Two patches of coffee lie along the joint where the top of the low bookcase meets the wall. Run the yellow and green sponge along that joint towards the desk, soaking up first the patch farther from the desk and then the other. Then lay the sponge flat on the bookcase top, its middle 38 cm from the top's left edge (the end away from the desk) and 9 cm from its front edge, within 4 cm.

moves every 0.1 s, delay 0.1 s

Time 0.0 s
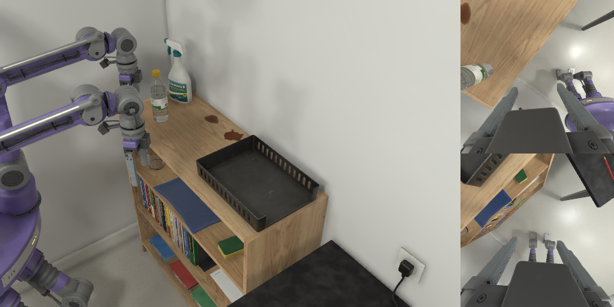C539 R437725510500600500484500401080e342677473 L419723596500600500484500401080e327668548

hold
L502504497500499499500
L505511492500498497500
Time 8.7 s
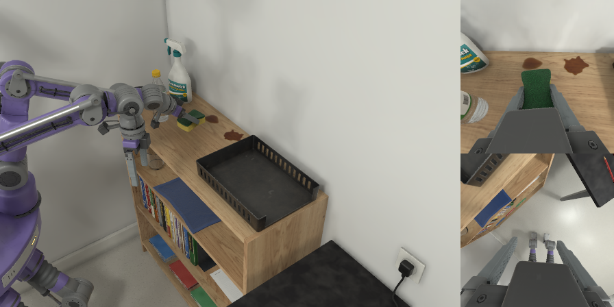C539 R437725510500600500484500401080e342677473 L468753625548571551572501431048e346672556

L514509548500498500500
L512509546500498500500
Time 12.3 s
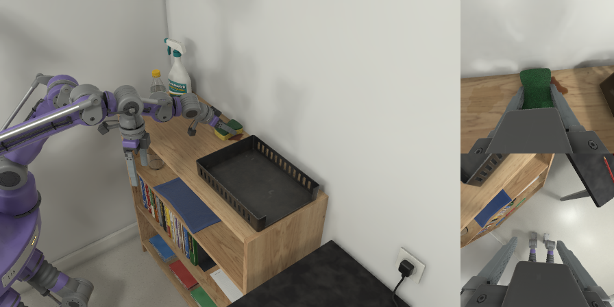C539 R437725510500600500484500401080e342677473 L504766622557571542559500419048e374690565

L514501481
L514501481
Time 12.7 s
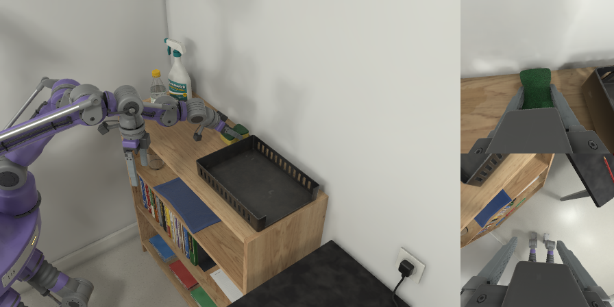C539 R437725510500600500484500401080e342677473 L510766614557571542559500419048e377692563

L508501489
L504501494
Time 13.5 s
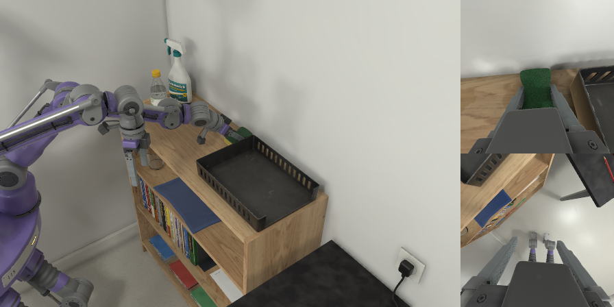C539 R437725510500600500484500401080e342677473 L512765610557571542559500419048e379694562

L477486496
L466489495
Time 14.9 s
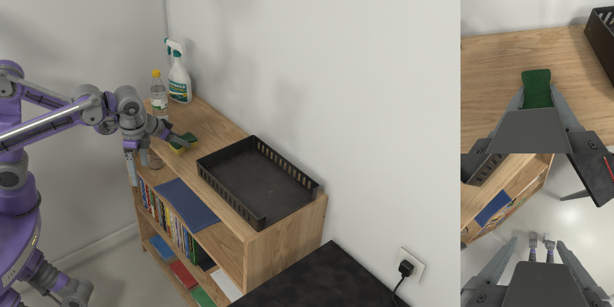C539 R437725510500600500484500401080e342677473 L461765602557571542559500419048e339670552

hold
L500500500499501500532
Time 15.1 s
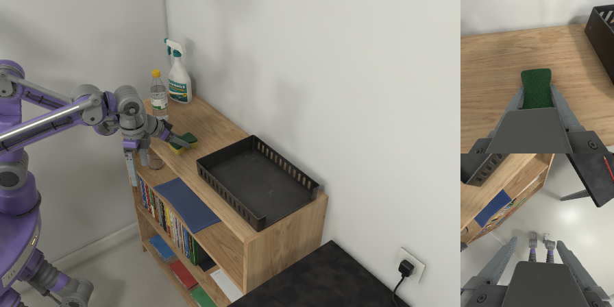C539 R437725510500600500484500401080e342677473 L461765602557571542559500419048e339670552

hold
L500501500500500500500
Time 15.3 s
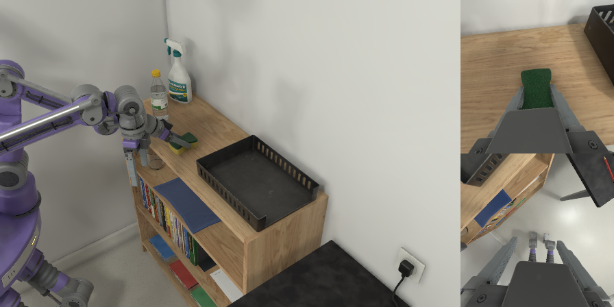C539 R437725510500600500484500401080e342677473 L461765602558571541558499419048e339670552

hold
hold
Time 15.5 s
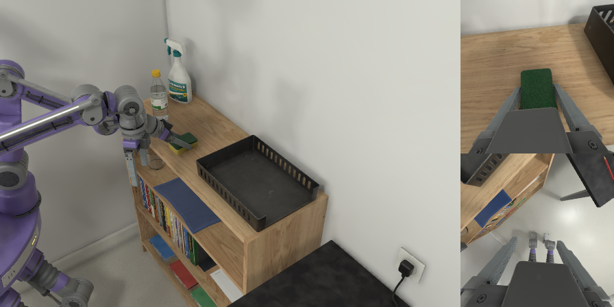C539 R437725510500600500484500401080e342677473 L460765602558571541558500419073e339670552

hold
L500498500
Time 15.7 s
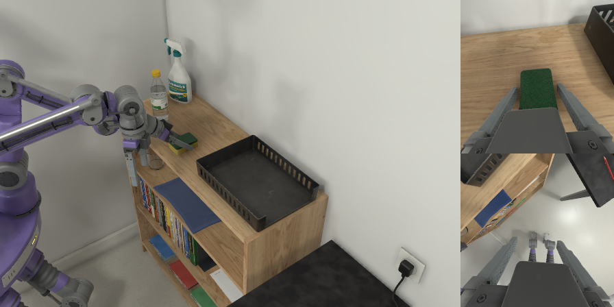C539 R437725510500600500484500401080e342677473 L461765602558571541558500419080e339670552

L497491498
L494482495
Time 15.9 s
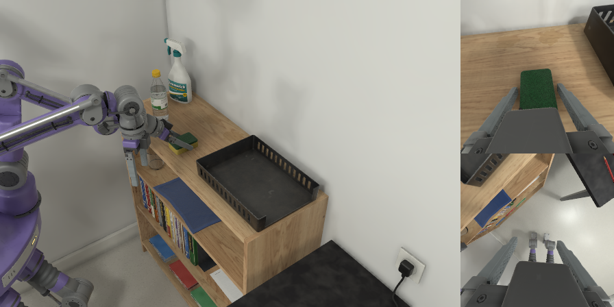C539 R437725510500600500484500401080e342677473 L460764602558571541558500419080e339670552

L490474492
L487468491
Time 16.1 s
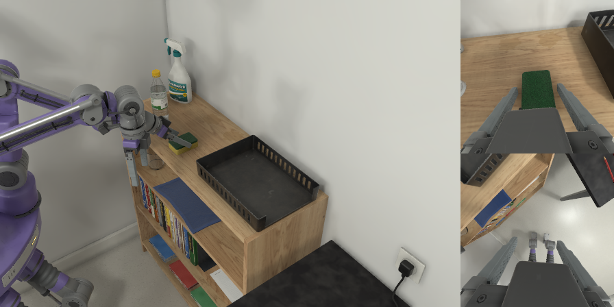C539 R437725510500600500484500401080e342677473 L459760600557571541558499419080e336669551

L484466489
L483468488
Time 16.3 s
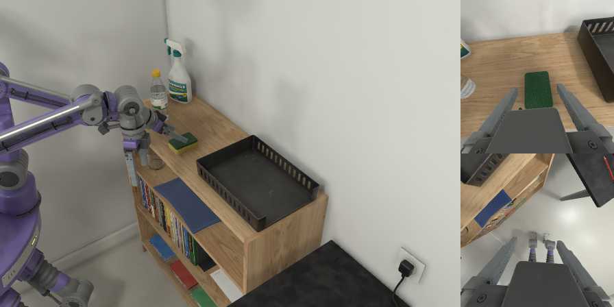C539 R437725510500600500484500401080e342677473 L456752598557571541559499419080e329668550

L485473489
L488480492
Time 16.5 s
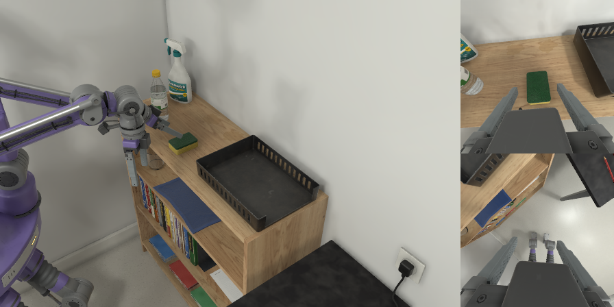C539 R437725510500600500484500401080e342677473 L452745595557571541558500419080e322667548

L494490496
hold
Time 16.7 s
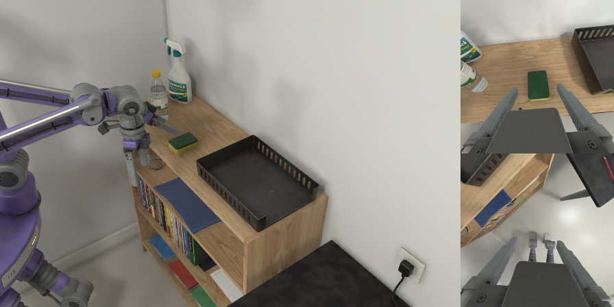C539 R437725510500600500484500401080e342677473 L449742594557571541558499419080e317667547

L501500500
hold
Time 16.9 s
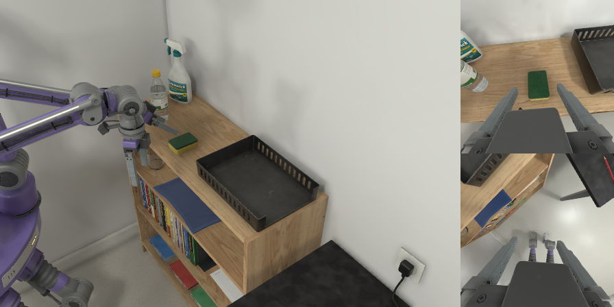C539 R437725510500600500484500401080e342677473 L449741594557571541558499419080e316667547

hold
hold
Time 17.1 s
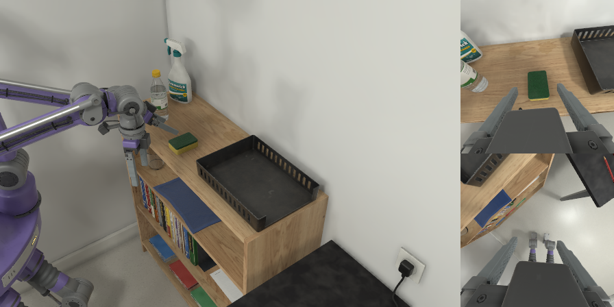C539 R437725510500600500484500401080e342677473 L449741594558571541558499419080e316667547

hold
hold
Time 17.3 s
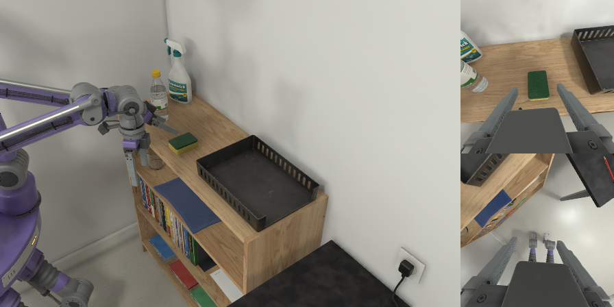C539 R437725510500600500484500401080e342677473 L449741594558571541558499419080e316667547

hold
hold
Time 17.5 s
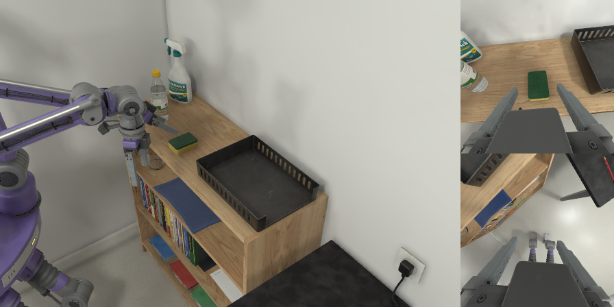C539 R437725510500600500484500401080e342677473 L450741594558571541558499419080e316667547

hold
hold
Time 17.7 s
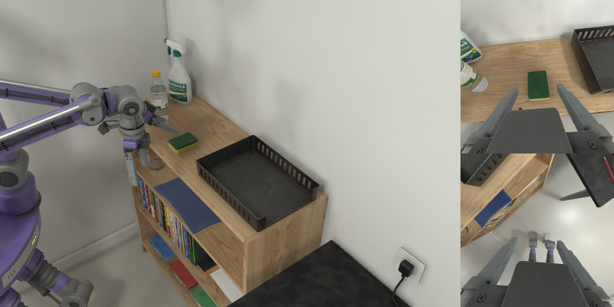C539 R437725510500600500484500401080e342677473 L449741594558571541558499419080e316667547

hold
hold
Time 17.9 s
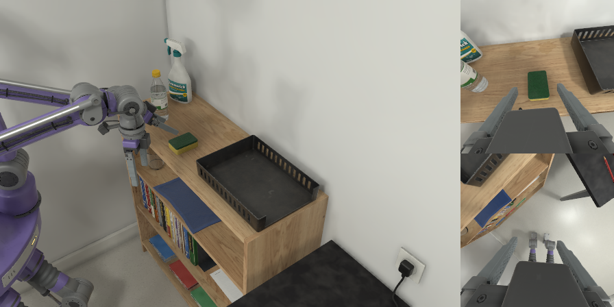C539 R437725510500600500484500401080e342677473 L450741594558571541558499419080e316667547

hold
hold
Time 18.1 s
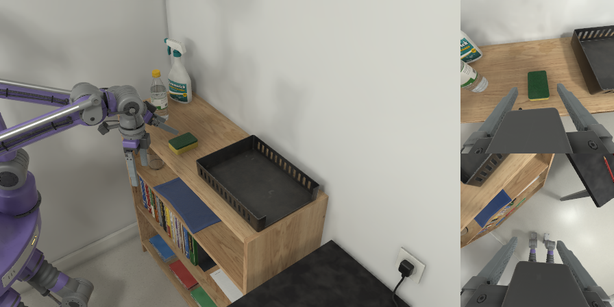C539 R437725510500600500484500401080e342677473 L449741594558571541558499419080e316667547

done
